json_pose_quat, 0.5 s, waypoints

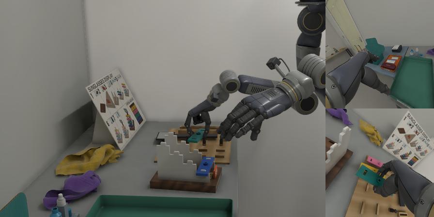R 499 -255 904, 3 -1 -100, 88 -48 3, 33, tips 15 21 124, 24 69 125, 6 69 125, -10 40 59, -21 40 54. L 512 351 1100, 46 -15 -87, -80 -49 -34, 96, tips 15 12 123, 21 -106 124, 4 -106 125, -13 -107 122, -28 -104 102. Base. Camera 791 1337 1438, -10 -96 -26, -99 11 -4
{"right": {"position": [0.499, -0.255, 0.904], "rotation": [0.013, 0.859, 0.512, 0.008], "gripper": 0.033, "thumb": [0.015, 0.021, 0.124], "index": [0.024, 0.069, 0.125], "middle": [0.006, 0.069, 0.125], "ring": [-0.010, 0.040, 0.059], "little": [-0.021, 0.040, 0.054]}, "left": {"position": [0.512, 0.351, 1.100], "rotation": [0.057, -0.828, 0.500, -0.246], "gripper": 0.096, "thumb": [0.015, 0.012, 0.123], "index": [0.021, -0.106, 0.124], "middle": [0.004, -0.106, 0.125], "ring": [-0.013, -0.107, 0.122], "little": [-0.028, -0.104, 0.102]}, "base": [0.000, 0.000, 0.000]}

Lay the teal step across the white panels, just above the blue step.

{"right": {"position": [0.525, -0.156, 0.974], "rotation": [0.010, 0.859, 0.512, 0.009], "gripper": 0.019, "thumb": [0.016, 0.039, 0.120], "index": [0.023, 0.061, 0.124], "middle": [0.006, 0.061, 0.123], "ring": [-0.011, 0.041, 0.056], "little": [-0.021, 0.042, 0.051]}, "left": {"position": [0.512, 0.352, 1.100]}}
